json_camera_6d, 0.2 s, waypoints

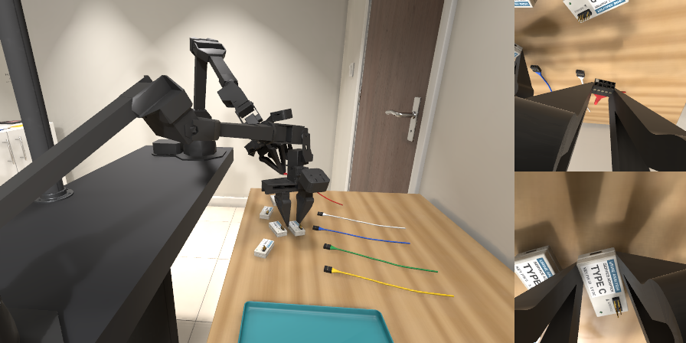R 85 119 658, -1 98 19, 95 -6 31, 24. L 70 -7 780, 52 85 -8, 56 -27 79, 13. Camera 337, 0 -95 -32
{"right": {"position": [0.085, 0.119, 0.658], "rotation": [-0.315, -0.187, 0.930, 0.949, -0.057, 0.310], "gripper": 0.024}, "left": {"position": [0.070, -0.007, 0.780], "rotation": [-0.647, 0.453, 0.614, 0.555, -0.273, 0.786], "gripper": 0.013}}

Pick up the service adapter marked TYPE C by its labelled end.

{"right": {"position": [0.088, 0.118, 0.662], "rotation": [-0.292, -0.193, 0.937, 0.956, -0.058, 0.286], "gripper": 0.019}, "left": {"position": [0.070, -0.008, 0.775], "rotation": [-0.650, 0.459, 0.606, 0.546, -0.273, 0.792], "gripper": 0.008}}
